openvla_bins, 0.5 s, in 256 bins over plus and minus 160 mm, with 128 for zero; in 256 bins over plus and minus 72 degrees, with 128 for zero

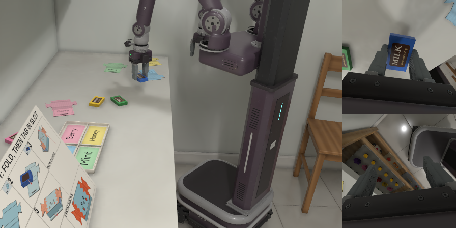R 162 -313 2006, -7 88 47, 90 26 -36, 94. L -143 -175 1718, -6 88 46, 81 -23 54, 43. Base. Camera 712, 7 -89 -46

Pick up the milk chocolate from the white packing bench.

128 128 128 128 128 128 255 128 128 128 128 128 128 110 131 123 138
